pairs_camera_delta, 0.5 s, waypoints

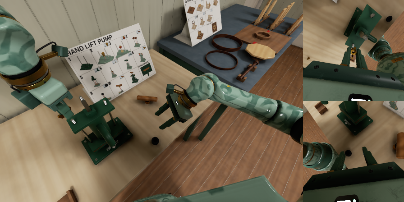R 37 75 536, -65 59 48, -24 -76 60, 54. L -235 29 363, -1 61 79, 86 41 -30, 17. Base. Head -12 52. Camera 583, 0 -61 -79

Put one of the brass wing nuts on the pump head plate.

R: position x=-1 y=+0 z=-1 | L: position x=+1 y=+5 z=+10 rotation rx=+0.3 ry=+0.3 rz=-0.3 grip=-17 | base forward=+0 left=+0 turn_left=+0.0
